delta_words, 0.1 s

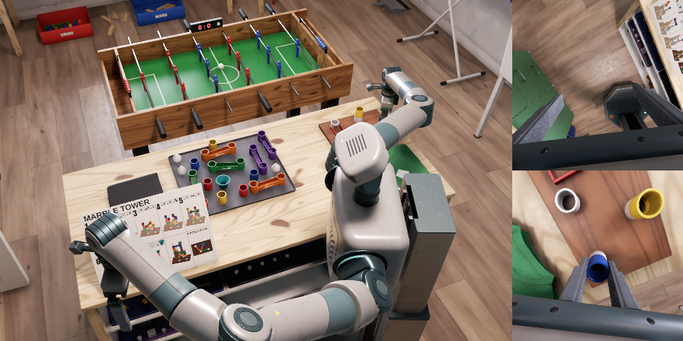R 533 1544 1781, 0 100 0, 24 0 97, 34. L -316 1110 653, 0 100 0, 3 0 100, 128. Base. Camera 1610, -1 72 70, 100 2 0

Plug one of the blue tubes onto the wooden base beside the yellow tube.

R down 1 tipaway 0 open 20 L away 1 tipaway 0 B500500500
